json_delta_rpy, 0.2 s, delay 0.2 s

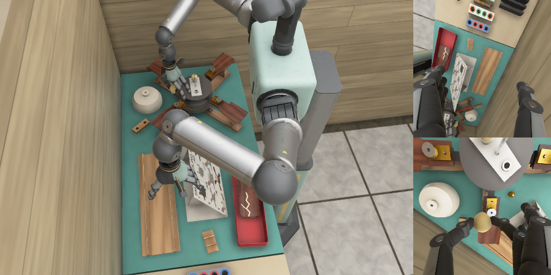R 454 -295 225, -2 0 -100, -84 54 2, 25, tips 0 -22 144, 23 77 145, 0 21 146, -23 77 145. L 407 382 519, 0 0 -100, 94 35 0, 126, tips 0 76 145, 23 -74 147, 0 -74 147, -23 -74 147. Base. Camera 313 895 1565, -1 -56 -83, -100 2 0

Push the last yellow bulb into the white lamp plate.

{"right": {"position": {"x": -36.5, "y": -15.8, "z": -0.6}, "rotation": {"roll": 0.1, "pitch": 0.3, "yaw": 9.5}, "grip": 0.08}, "left": {"position": {"x": -0.3, "y": -0.3, "z": 0.2}}}
